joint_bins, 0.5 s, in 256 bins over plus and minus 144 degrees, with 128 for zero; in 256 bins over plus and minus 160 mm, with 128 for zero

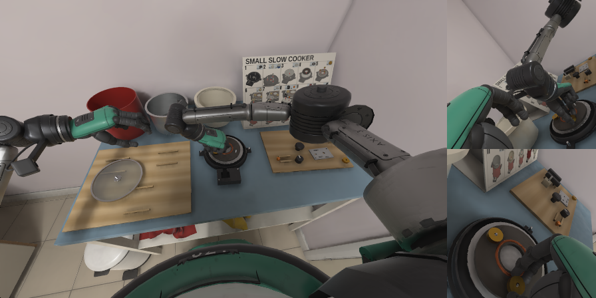R joints 82 9 -99 81 66 -113 158, 456 -42 51, 1 0 -100, 9 -100 0, 17, tips 16 31 124, 23 63 126, 6 63 124, -10 43 56, -22 41 51. L joints 8 42 5 115 105 -70 -54, 427 175 197, 20 -55 -81, -27 77 -58, 46, tips 15 -16 125, 24 -77 125, 6 -77 125, -10 -40 66, -21 -39 60. Torso joints 312. Base. Head -9 48. Camera 104 -12 512, 61 -10 -79, -16 -99 1

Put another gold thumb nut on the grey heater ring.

128 128 128 127 128 129 127 42 127 117 131 130 137 131 128 133 130 128 128 128 128 128 128 128 128 128 128 128 128 128 122 128 128 128 128 128 128 128 128 128 128 128 128 128 128 128 128 128 128 128 128 128
